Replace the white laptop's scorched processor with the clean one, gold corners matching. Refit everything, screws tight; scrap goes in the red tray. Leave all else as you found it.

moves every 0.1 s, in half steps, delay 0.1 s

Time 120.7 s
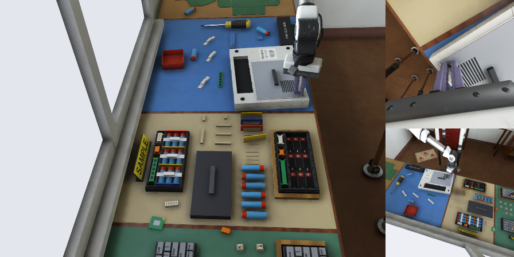C544 R575718517500600500406500534017e593620595

hold
hold
R500500500500508500500
R500500500500550500500
R500500500500596500500
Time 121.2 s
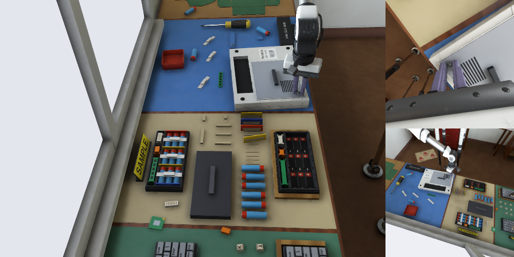C544 R575718517500600500411500545013e593620595

R500500500500624500500
R500500500500630500500
R500500500498632499500
R500500500498632499500
R500500500498632499500
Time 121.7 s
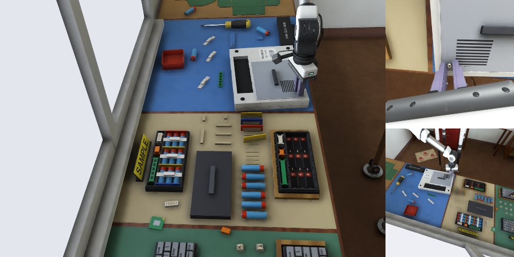C544 R575718517500600500499500600013e593619595

R500500500500632500500
R500500500500632500500
R500500500500632500500
R500500500500630500500
R500500500499630502500
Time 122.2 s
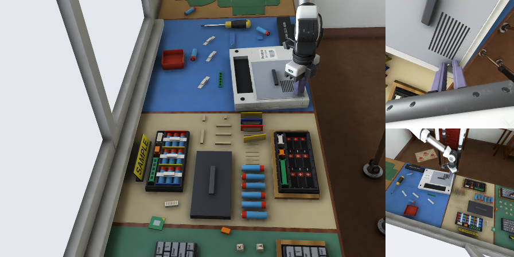C544 R575718517500600500590500544013e593619594

R500500500499632502500
R500500500498632499500
R500500500498632499500
R500500500500630500500
R500500500500630500500
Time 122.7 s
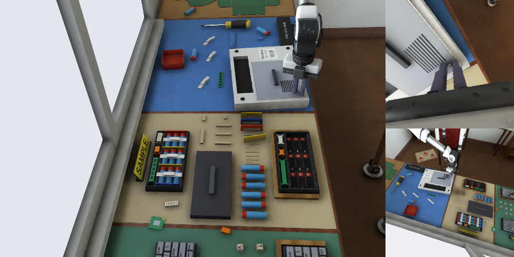C544 R575718517500600500578500438013e593619594

R500500500500632500500
R500500500498632499500
R500500500500632500500e500490494
R500500500500632500500
R498500499500630500500
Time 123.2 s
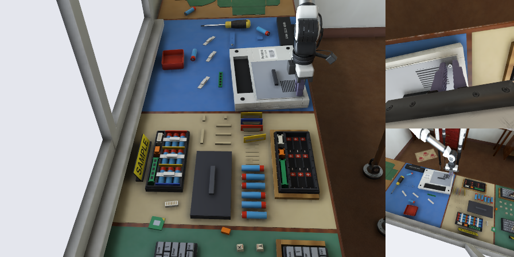C544 R575718517500600500477500403013e593617593

R500500500498630499500
R500500500498632499500
R500500500500632500500
R500500500500624500500
R500500500500582500500
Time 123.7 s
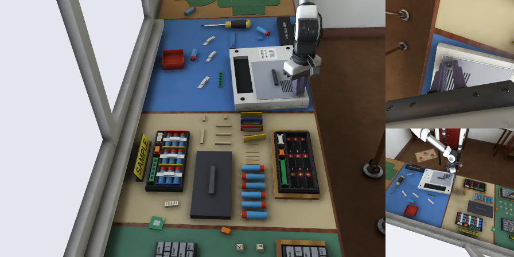C544 R575718517500600500403500477013e593616593

hold
hold
hold
R500500500500500500487
hold
hold
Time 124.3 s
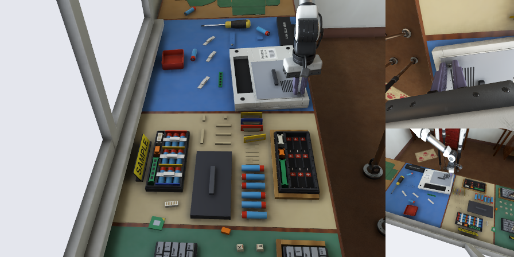C544 R575718517500600500400500492009e593616593

hold
hold
hold
R500500500500472500500
R500500500500426500500
R500500500500386500500
